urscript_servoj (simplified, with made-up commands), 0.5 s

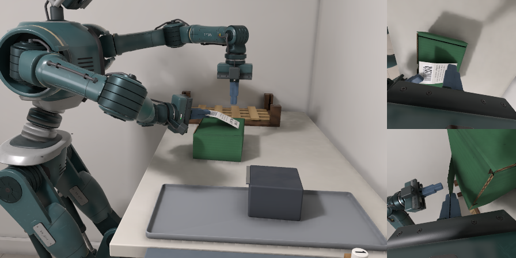R joints 81 32 -113 122 -27 -58 -156, 478 28 120, 79 60 -11, -15 2 -99, 0. L joints 101 16 -97 63 -79 91 -48, 568 87 154, 1 0 -100, 100 -10 1, 0. Torso joints 382. Base. Camera 519 -1150 410, -6 96 -28, 100 7 2
right: servoj([1.4171, 0.5591, -1.9742, 2.1220, -0.4659, -1.0041, -2.7153])
right: rq_move(255)
left: servoj([1.7601, 0.2730, -1.6929, 1.1083, -1.3828, 1.5862, -0.8417])
left: rq_move(255)
set_torso([0.382])
set_base([0.000, 0.000, 0.0000])

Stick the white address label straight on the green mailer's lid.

right: servoj([1.3611, 0.5449, -1.9929, 2.1050, -0.5310, -1.0271, -2.7011])
left: servoj([1.6969, 0.1421, -1.7019, 1.0285, -1.4051, 1.5302, -0.7836])
set_base([0.000, 0.000, 0.0001])
